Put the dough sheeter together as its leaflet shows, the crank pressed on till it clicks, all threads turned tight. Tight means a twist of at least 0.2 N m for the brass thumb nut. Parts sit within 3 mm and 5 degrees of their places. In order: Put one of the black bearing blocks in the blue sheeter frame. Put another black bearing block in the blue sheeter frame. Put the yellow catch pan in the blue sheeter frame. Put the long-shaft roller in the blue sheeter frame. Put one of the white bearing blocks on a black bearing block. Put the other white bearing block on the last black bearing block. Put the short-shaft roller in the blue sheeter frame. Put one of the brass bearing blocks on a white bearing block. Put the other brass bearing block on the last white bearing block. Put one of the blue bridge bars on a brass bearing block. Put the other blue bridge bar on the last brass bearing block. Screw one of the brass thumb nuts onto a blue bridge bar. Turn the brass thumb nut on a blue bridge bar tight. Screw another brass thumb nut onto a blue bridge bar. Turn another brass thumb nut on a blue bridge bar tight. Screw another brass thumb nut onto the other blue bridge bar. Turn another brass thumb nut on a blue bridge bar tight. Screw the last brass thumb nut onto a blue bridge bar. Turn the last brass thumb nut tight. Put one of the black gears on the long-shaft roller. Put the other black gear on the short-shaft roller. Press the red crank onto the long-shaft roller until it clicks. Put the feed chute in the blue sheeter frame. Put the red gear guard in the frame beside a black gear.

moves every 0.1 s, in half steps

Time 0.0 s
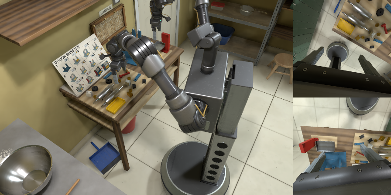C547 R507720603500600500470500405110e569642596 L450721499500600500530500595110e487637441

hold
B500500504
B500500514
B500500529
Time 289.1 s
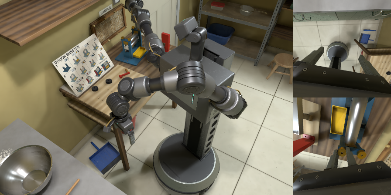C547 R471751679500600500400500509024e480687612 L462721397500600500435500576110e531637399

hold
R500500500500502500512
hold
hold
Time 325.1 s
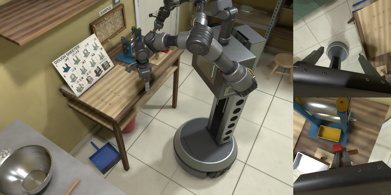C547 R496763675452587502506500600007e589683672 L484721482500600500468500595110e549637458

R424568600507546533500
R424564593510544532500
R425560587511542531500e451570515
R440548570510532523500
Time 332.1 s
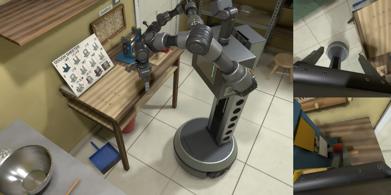C547 R470783693435569533546500589007e569702677 L484721483500600500468500595110e548637458

hold
hold
R505496498
R518482491
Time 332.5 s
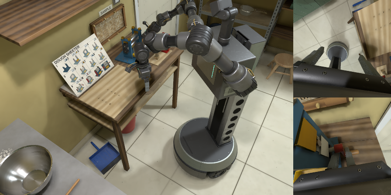C547 R469782692435569533546500589020e569702677 L484721482500600500468500595110e548637458

R533466484
R540458480
R535462480e542490497
R520476488
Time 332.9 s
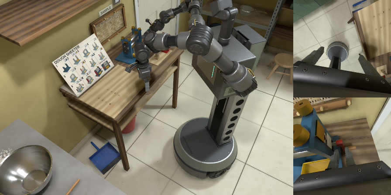C547 R477775688435569533546500589020e578699676 L484721482500600500468500595110e548637458

L500500500
hold
R500502500
hold
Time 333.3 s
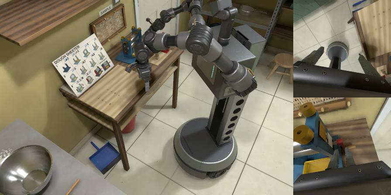C547 R477774688435569533546500589020e579699676 L484721482500600500468500595110e548637458

hold
hold
R502500501
hold
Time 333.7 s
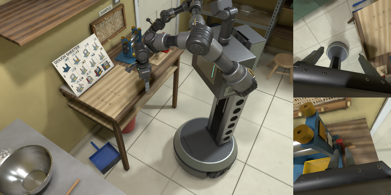C547 R478774688435569533546500589020e579699676 L484721482500600500468500595110e548637458

hold
hold
R525484495498502495500
R554468492497502489500
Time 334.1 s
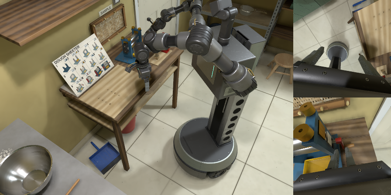C547 R481772687437571533546500589020e581698676 L484721482500600500468500595110e549637458

R582452487492502485500
R602442479488504480500
R613438467484506474500
R614438456481506467500
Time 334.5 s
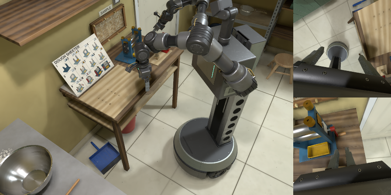C547 R502760682450582528549500587020e594685671 L484721482500600500468500595110e548637458

R604446435477508458500
R589458413472508451500e476412474
R554478393467510447500
R519498386467510447500
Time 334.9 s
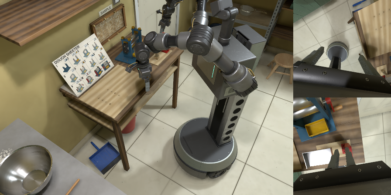C547 R518753664482598512554500584020e590667666 L484721482500600500468500595110e548637458

R497512403473508456500e382470501
R486516432481506472500e408476494
R492510464488502485500
hold
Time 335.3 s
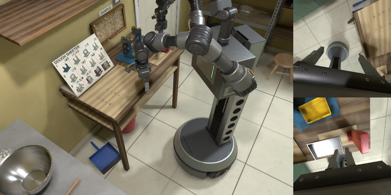C547 R516755651501600500556499583020e571662666 L484721482500600500468500595110e548637458

R502498496
hold
hold
hold
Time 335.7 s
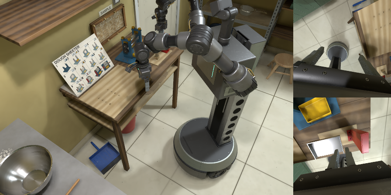C547 R516755651501600500556500583020e571662666 L484721482500600500468500595110e548637458

R500500500
R500500500
hold
hold
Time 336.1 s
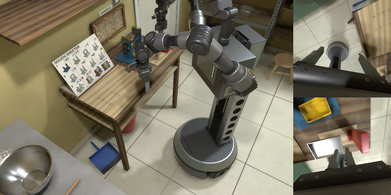C547 R516755651500600500556500583020e571663666 L484721482500600500468500595110e548637458

R500520500
R501540498
R501550498
R500548500
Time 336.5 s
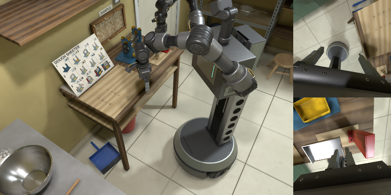C547 R516763651501600500556500583020e569666668 L484721482500600500468500595110e548637458

R500546500
R499540497
R501524498
R500508500
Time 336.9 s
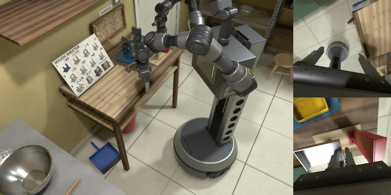C547 R516770651501600500556500583020e566671669 L484721482500600500468500595110e548637458

hold
R501498498502500501480
hold
R500500500500500500500
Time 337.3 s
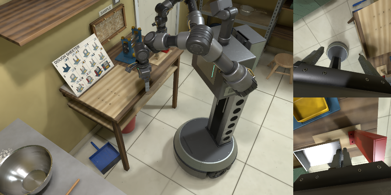C547 R516770651500600501556499583003e566671669 L484721482500600500468500595110e548637458

hold
R500500500
hold
hold
R500480500
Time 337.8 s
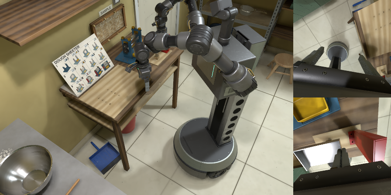C547 R516770651500600500556500583002e566671669 L484721482500600500468500595110e548637458

R500458500
R500444500
R501442498
R498444499
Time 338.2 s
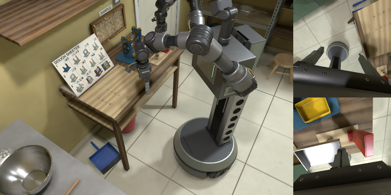C547 R516759651501600501556499583002e569665667 L484721482500600500468500595110e548637458

R494442503
R482436509
R469430515
R450418526500498500500e475442462
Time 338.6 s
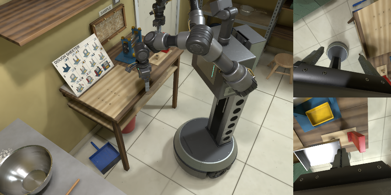C547 R511745654501600500556499583002e570658663 L484721482500600500468500595110e548637458

R432410534500496500500e455432452
R415410541499496502500e437444453
R403420546501496503500
R395440553501496503500
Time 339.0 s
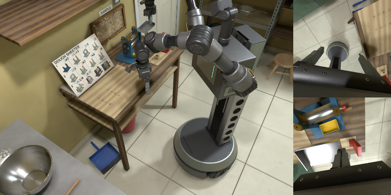C547 R493728663501600500553499585002e556646653 L484721482500600500468500595110e549637458

R389456557501496503500
R382472560499494502500
R382484560502494501500
R384494561502496501500
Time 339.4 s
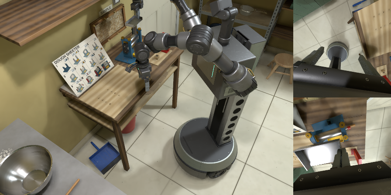C547 R468722675501600500550500587002e528647642 L484721482500600500468500595110e549637458

R387498560501496503500e361570442
R394508559501494503500e384596463
R404518553e411620494
R431540541501496503500
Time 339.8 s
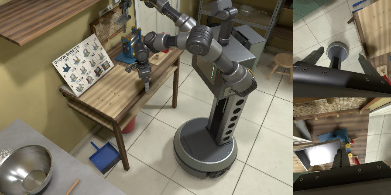C547 R447725686501600500547499588002e502668633 L484721482500600500468500595110e549637458

R464564526501498503500
R489580512501500503500
R504584502
R509576496
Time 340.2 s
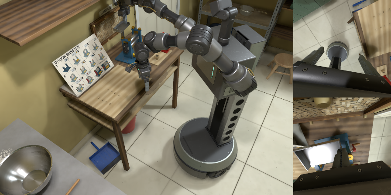C547 R444743688501600501546499589002e499679636 L484721482500600500468500595110e549637458

R509562496
R508540497
R503516499
hold
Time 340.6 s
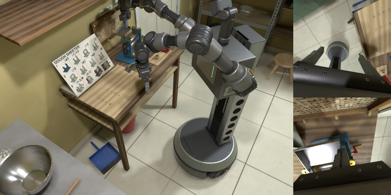C547 R445750688500600501546499589002e500679638 L484721482500600500468500595110e549637458

hold
hold
R503498499
hold
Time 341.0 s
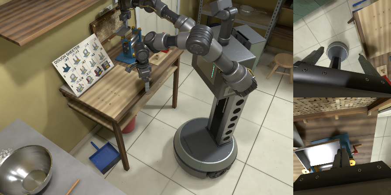C547 R445750688500600501546499589002e500679638 L484721482500600500468500595110e549637458

R505506498497500501500
R510518494
R514530491
R514532491499498502500
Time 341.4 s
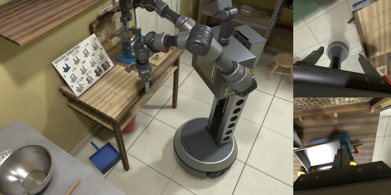C547 R447755687500600500546500589002e501679640 L484721482500600500468500595110e548637458

R511530492
R505524494497500501500
R504516497
hold
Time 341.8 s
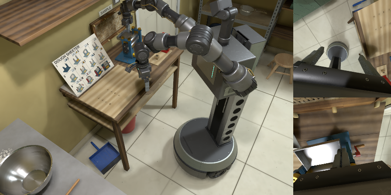C547 R448760686500600499546501589002e503679641 L484721482500600500468500595110e548637458

hold
R501496498
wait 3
R500500500
R500504500
